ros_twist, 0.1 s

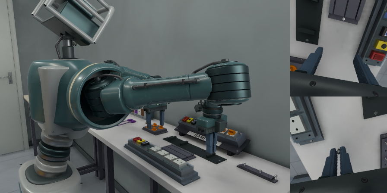R 421 -291 952, 1 -1 -100, 100 -1 1, 8. L 443 62 948, 1 0 -100, -100 1 -1, 66. Base. Camera -203 -780 1288, 56 81 -18, 82 -57 -1

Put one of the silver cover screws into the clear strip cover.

right_twist: {linear: {x: -0.173, y: 0.095, z: -0.047}, angular: {x: 0.00, y: 0.00, z: 0.00}}
right_gripper: {position: 0.000}
left_twist: {linear: {x: 0.146, y: 0.195, z: 0.007}, angular: {x: -0.04, y: 0.04, z: 0.04}}
left_gripper: {position: 0.066}
cmd_vel: {linear: {x: 0.000, y: 0.000}, angular: {z: 0.00}}
